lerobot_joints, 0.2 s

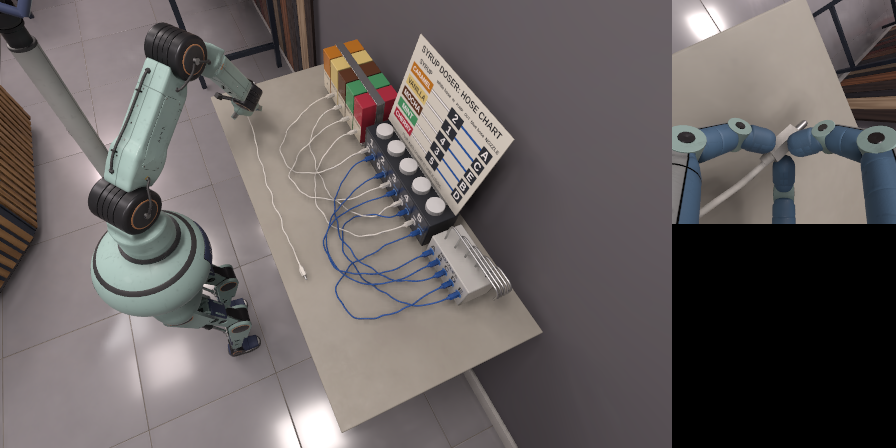R joints -38 44 105 -90 -30 104, 378 477 58, -1 68 -74, 86 39 34, 13, tips 0 -16 133, 11 6 131, -14 8 133. Torso joints 316. Base. Camera 259 -666 1086, 19 45 -87, 92 -40 -1
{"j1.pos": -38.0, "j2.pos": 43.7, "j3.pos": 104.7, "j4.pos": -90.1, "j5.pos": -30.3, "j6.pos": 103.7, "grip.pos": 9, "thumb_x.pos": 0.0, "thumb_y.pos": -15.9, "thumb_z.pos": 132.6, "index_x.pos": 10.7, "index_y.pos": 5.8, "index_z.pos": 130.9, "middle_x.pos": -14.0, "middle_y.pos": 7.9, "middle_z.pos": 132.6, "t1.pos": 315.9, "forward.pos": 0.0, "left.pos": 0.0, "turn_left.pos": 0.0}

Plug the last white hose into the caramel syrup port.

{"j1.pos": -37.0, "j2.pos": 44.4, "j3.pos": 105.2, "j4.pos": -76.3, "j5.pos": -29.5, "j6.pos": 96.3, "grip.pos": 0, "thumb_x.pos": 0.0, "thumb_y.pos": -12.9, "thumb_z.pos": 130.9, "index_x.pos": 9.5, "index_y.pos": 5.3, "index_z.pos": 130.2, "middle_x.pos": -10.5, "middle_y.pos": 4.9, "middle_z.pos": 130.7, "t1.pos": 316.0, "forward.pos": 0.1, "left.pos": -0.2, "turn_left.pos": 0.0}
